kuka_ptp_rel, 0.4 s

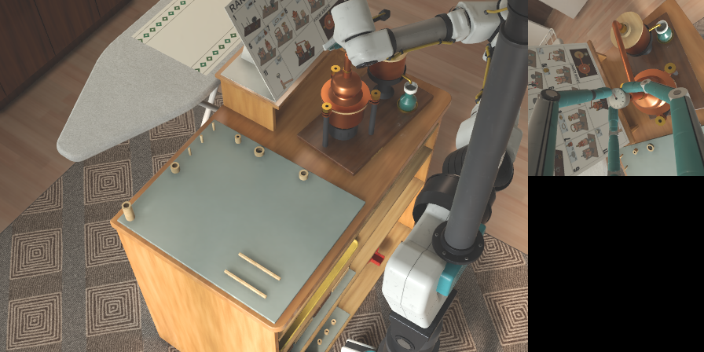R joints 122 77 -106 135 70 -110 -66, 481 -474 355, 29 -52 -80, -35 73 -59, 24, tips 0 -14 196, 20 6 198, -20 7 198. Torso joints 378. Base. Camera -146 678 1615, 37 -45 -81, -81 -58 -4

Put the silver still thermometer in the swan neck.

PTP_REL {A1 -0.87, A2 0.19, A3 -0.43, A4 0.65, A5 -0.81, A6 0.49, A7 0.79}
GRIP(9.5)
